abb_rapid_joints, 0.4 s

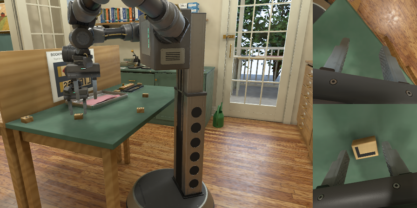R joints 89 -8 -113 77 -67 4 92, 496 32 36, 0 0 -100, 99 -10 0, 55. L joints 119 46 -125 126 -68 8 76, 431 320 182, 0 0 -100, 100 1 0, 51. Torso joints 743. Base. Camera 379 1164 384, -24 -93 -28, -97 25 -1
T_ROB_R: MoveAbsJ [89.1,-8.1,-113.4,77.3,-67.2,4.1,92.3], vmax, fine, tool0;
T_ROB_R: g_MoveTo 55.5;
T_ROB_L: MoveAbsJ [119.3,45.8,-125.2,126.4,-67.7,8.2,76.3], vmax, fine, tool0;
T_ROB_L: g_MoveTo 50.7;
Set_torso [742.7];
Set_base [0.0,0.0,0.0];

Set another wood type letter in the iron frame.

T_ROB_R: MoveAbsJ [88.0,-8.3,-113.9,76.4,-66.6,3.3,91.8], vmax, fine, tool0;
